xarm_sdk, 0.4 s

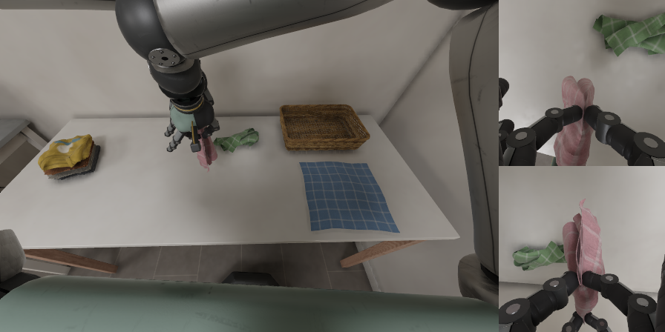R 491 157 279, 36 12 -93, -32 95 0, 1, tips 0 -11 144, 23 86 142, 0 7 144, -23 86 142. L 592 188 279, 12 4 -99, 31 -95 0, 0, tips 0 11 143, 23 -78 145, 0 -7 144, -23 -78 145. Base. Camera 130 5 612, 61 3 -79, 4 -100 0
right.set_servo_cartesian([491.5, 157.5, 278.8, 179.8, 22.1, -161.6])
right.set_gripper_position(4)
right.move_thumb(0.0, -11.4, 143.5)
right.move_index(23.0, 86.3, 141.8)
right.move_middle(0.0, 6.9, 144.5)
right.move_ring(-23.0, 86.3, 141.8)
left.set_servo_cartesian([592.4, 188.0, 279.1, -179.7, -7.4, 18.2])
left.set_gripper_position(0)
left.move_thumb(0.0, 11.2, 143.3)
left.move_index(23.0, -77.6, 145.0)
left.move_middle(0.0, -6.6, 144.2)
left.move_ring(-23.0, -77.5, 145.2)
base.move(0.0, 0.0, 0.0)

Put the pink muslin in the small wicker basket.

right.set_servo_cartesian([490.1, 158.5, 279.3, 179.8, 22.1, -161.6])
right.set_gripper_position(0)
right.move_thumb(0.0, -3.8, 140.4)
right.move_index(23.0, 88.7, 140.1)
right.move_middle(0.0, -4.4, 139.3)
right.move_ring(-23.0, 88.6, 140.1)
left.set_servo_cartesian([590.9, 189.0, 279.7, -179.7, -7.4, 18.2])
left.move_thumb(0.0, 4.1, 140.5)
left.move_index(23.0, -78.5, 145.2)
left.move_middle(0.0, 4.4, 139.2)
base.move(10.8, -8.2, -0.6)
